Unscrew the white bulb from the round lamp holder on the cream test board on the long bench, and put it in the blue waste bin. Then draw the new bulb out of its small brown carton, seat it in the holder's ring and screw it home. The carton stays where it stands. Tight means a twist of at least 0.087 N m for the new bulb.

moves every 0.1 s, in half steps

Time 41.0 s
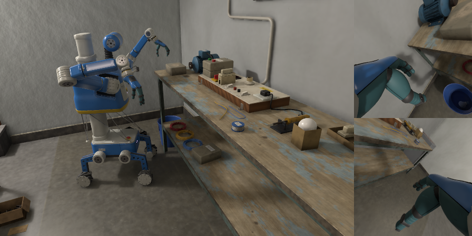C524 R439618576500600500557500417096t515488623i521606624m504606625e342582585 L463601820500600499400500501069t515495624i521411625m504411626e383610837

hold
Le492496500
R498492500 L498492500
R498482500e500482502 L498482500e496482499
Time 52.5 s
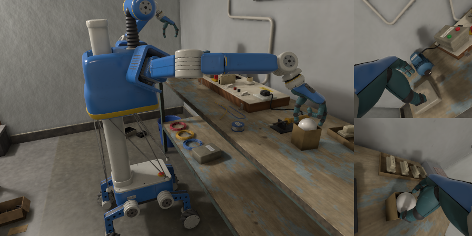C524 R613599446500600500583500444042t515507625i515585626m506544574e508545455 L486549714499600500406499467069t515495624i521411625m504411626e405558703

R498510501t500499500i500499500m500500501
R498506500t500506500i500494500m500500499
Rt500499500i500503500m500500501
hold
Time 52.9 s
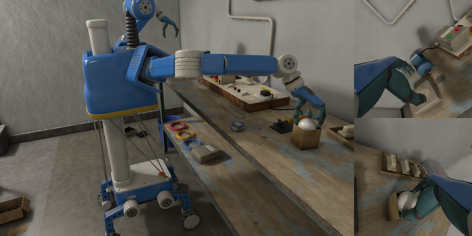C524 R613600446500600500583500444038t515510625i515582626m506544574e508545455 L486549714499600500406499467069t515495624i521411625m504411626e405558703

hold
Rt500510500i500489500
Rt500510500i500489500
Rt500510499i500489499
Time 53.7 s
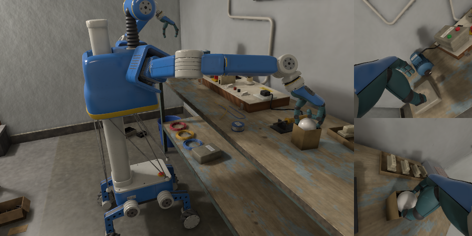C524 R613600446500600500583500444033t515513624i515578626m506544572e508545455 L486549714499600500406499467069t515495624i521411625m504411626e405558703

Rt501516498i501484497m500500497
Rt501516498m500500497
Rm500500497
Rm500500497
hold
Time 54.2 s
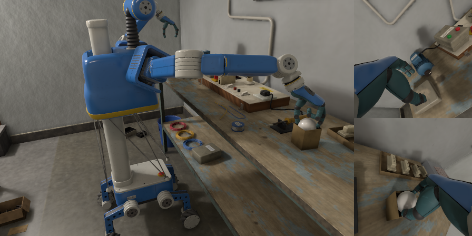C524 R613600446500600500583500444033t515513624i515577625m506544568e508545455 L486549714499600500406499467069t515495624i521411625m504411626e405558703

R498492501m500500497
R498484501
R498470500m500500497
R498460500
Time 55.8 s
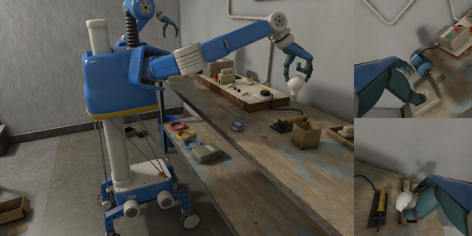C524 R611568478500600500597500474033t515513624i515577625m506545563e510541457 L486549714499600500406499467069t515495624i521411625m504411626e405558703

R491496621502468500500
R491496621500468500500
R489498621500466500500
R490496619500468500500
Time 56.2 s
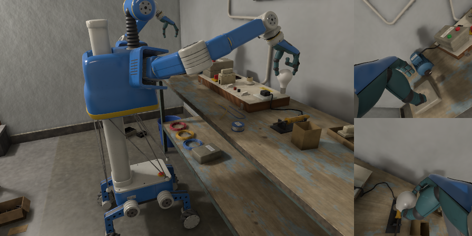C524 R609568501500600499600500495033t515513624i515577625m506545563e515541460 L486549714499600500406499467069t515495624i521411625m504411626e405558703

R491496621502466500500
R492496619502468500500
R492496619502468500500
R490496617500468500500t500516498
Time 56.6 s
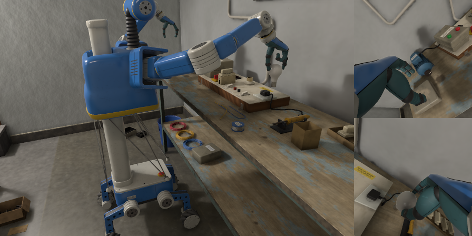C524 R608568524500600500599500517033t515513624i515577625m506545563e523542466 L486549714499600500406499467069t515495624i521411625m504411626e405558703

R490496619500466500500
R490496619500466500500
R492496619502468500500
R492496617502468500500
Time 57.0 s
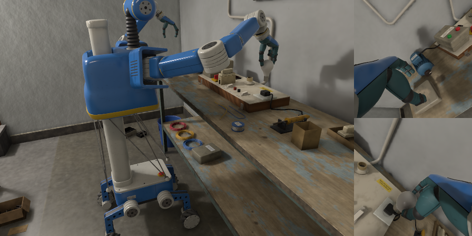C524 R606567544500600499593500536033t515513624i515577625m506545563e533544476 L486549714499600500406499467069t515495624i521411625m504411626e405558703

R490496619500468500500e546500567
R490494619500468498500
R490496619500468498500
R492498619502468500500
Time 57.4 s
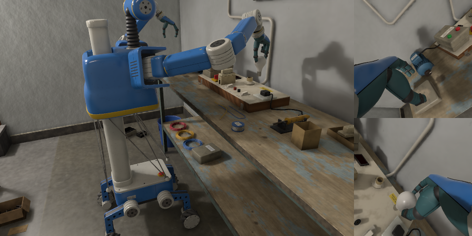C524 R605567570500600500582500557033t515513624i515577625m506545563e541544490 L486549714499600500406499467069t515495624i521411625m504411626e405558703

R492498619500468500500
R492496617500470500500
R490504609500480498500
R491512597502492499500
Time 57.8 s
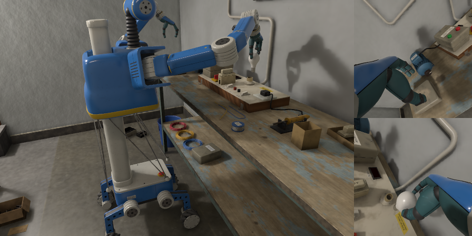C524 R604567590499600499571501570033t515513624i515577625m506545563e547545507 L486549714499600500406499467069t515495624i521411625m504411626e405558703

R493528570
R496536542
R498536518
R499524504
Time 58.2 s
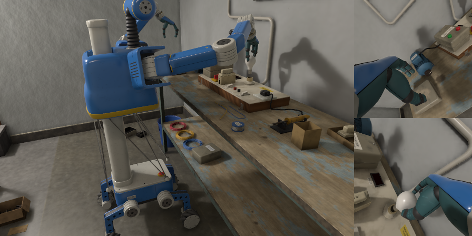C524 R602574603500600500570500571033t515513624i515577625m506545563e549547514 L486549714499600500406499467069t515495624i521411625m504411626e405558703

R499512498
hold
hold
hold
hold
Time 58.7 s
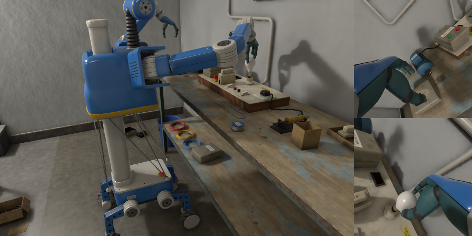C524 R602576604500600500570500571033t515513624i515577625m506545563e549548514 L486549714499600500406499467069t515495624i521411625m504411626e405558703

hold
R499496494
hold
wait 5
R499500498
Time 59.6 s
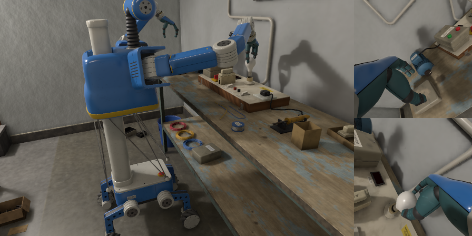C524 R603576603500600500570500571033t515513624i515577625m506545563e549548513 L486549714499600500406499467069t515495624i521411625m504411626e405558703

R499504498
R501508496
R501508496
R501508496
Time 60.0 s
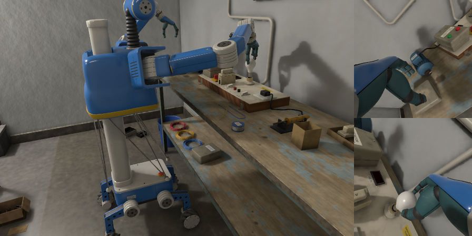C524 R603577603500600500570500571033t515513624i515577625m506545563e549549513 L486549714499600500406499467069t515495624i521411625m504411626e405558703

R500508498
R500510498
R499510498
R499510498
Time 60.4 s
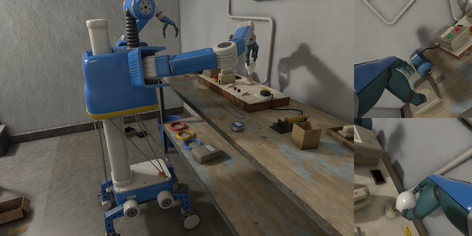C524 R603580603500600500570500571033t515513624i515577625m506545563e550550513 L486549714499600500406499467069t515495624i521411625m504411626e405558703

R499508498
R499508498
R499508498
R499508498
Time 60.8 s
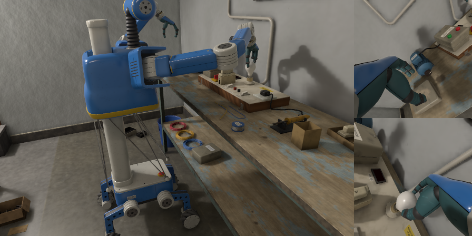C524 R603582603500600500570500571033t515513624i515577625m506545563e550551513 L486549714499600500406499467069t515495624i521411625m504411626e405558703

R499508498
R499508498
R499508496
R499496498
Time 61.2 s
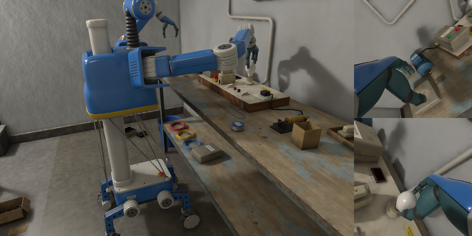C524 R603583603500600500570500571033t514513624i514578625m506545563e550552512 L486549714499600500406499467069t515495624i521411625m504411626e405558703

hold
R498496500
hold
hold
hold
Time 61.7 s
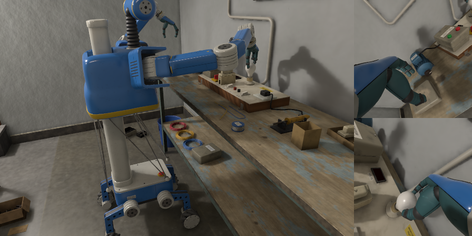C524 R603583603500600500570500571033t514513624i514577625m506545563e550552512 L486549714499600500406499467069t515495624i521411625m504411626e405558703

R496496499500520500500
R496498499500542500500
R496498499500566500500
R496498499500580500500
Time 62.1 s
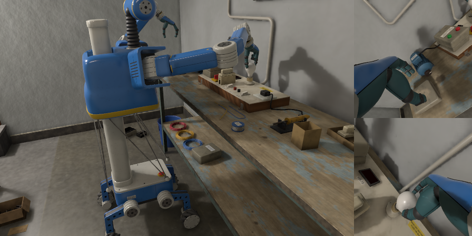C524 R603583603500600500588500548033t513513624i514578625m506545563e550549514 L486549714499600500406499467069t515495624i521411625m504411626e405558703

R498498500500584500500
R498498500500576500500
R498498500500558498500
R498496500500544498500t504515498
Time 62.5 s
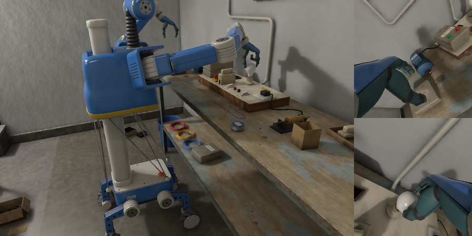C524 R603583603500600500600500508033t512514624i514578625m506545563e550546522 L486549714499600500406499467069t515495624i521411625m504411626e405558703

R499496498500532500500
R498496500500528500500t506516498
R498496500500524500500
R498496500500524500500
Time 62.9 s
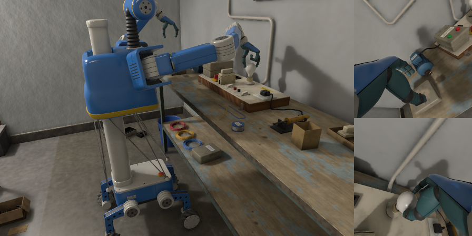C524 R603583603500600500599500487033t511514624i515578625m506545563e549545526 L486549714499600500406499467069t515495624i521411625m504411626e405558703

R499496498500496500500
hold
hold
hold
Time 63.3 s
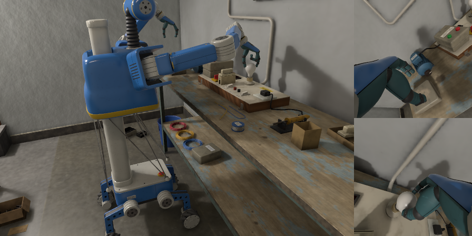C524 R603583603500600500600500491032t514514624i515578625m506545563e549545526 L486549714499600500406499467069t515495624i521411625m504411626e405558703

hold
R498498500500506500500
R499498498500512500500
R499498498500516498500
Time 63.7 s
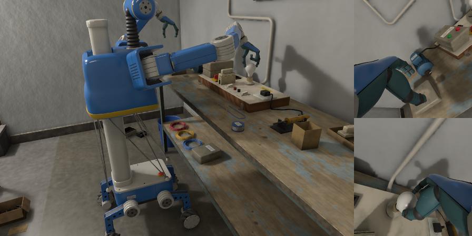C524 R603583603500600500599500487032t513514624i515578625m506545563e549545527 L486549714499600500406499467069t515495624i521411625m504411626e405558703

R499498498500518498500
R499496498500498500500t506515499
hold
hold
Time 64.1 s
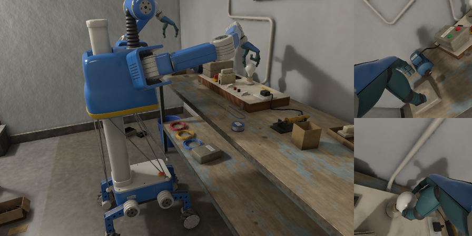C524 R603583603500600500599500487032t514514624i515577625m506545563e549544527 L486549714499600500406499467069t515495624i521411625m504411626e405558703

R499498498
hold
Rt505512498i501488498
Rt502505500i500495500
Rt500499500i500501500
Rt500497500i500503500
Rt500495500i500505500
Rt501489500i500512500m500499505
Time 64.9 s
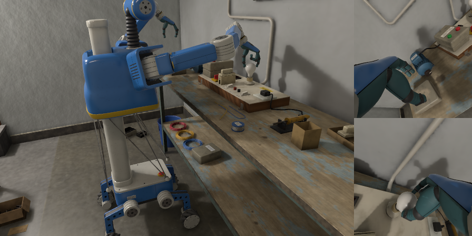C524 R603583603500600500599500487037t514511624i515581625m506545563e549544527 L486549714499600500406499467069t515495624i521411625m504411626e405558703

Rt501491500m500500506
Rt501495500i500506500m500500506
R499496498m500500506
R499484498m500499505
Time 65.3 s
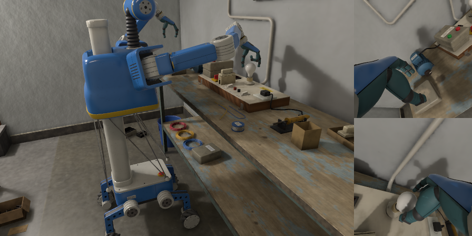C524 R603583603500600500599500486050t515503625i515591625m506544570e549544527 L486549714499600500406499467069t515495624i521411625m504411626e405558703

R497466497m500499504
R490430491
R479402485m500500501
R457394473
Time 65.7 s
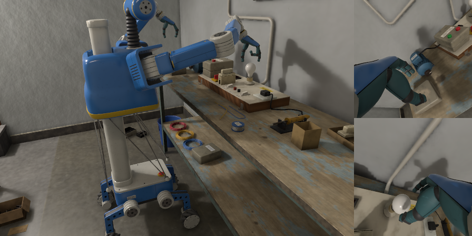C524 R602572602500600500599500486049t515503625i515590625m506543574e548539527 L486549714499600500406499467069t515495624i521411625m504411626e405558703

R433406461
R423430453
R427448454
R441466463e485470461
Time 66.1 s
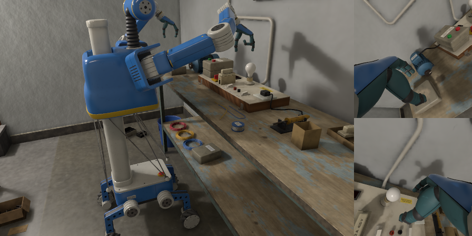C524 R589558595500600500599500486049t515503625i515590626m506543574e545532518 L486549714499600500406499467069t515495624i521411625m504411626e405558703

R459480474e486472474
R479490487
hold
R499498498
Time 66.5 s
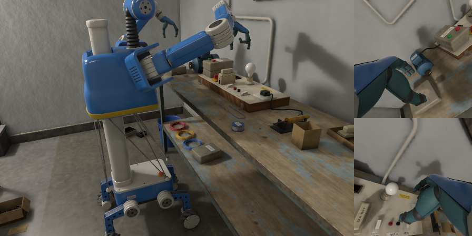C524 R583555592500600500599500486049t515503625i515590626m506543574e543528514 L486549714499600500406499467069t515495624i521411625m504411626e405558703

hold
hold
hold
hold
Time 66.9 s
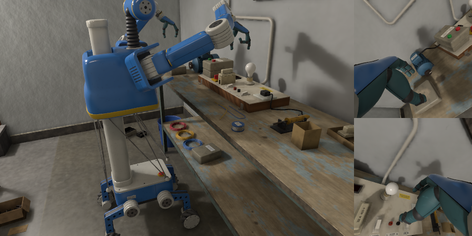C524 R583555592500600500599500486049t515503625i515590626m506543574e543528514 L486549714499600500406499467069t515495624i521411625m504411626e405558703

hold
hold
hold
hold
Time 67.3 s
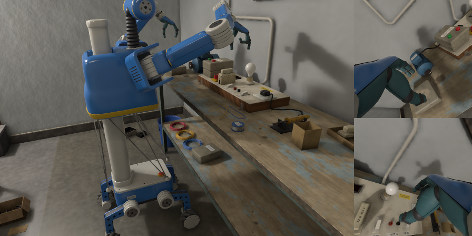C524 R584555592500600500599500486049t515503625i515590626m506543574e543528514 L486549714499600500406499467069t515495624i521411625m504411626e405558703

done
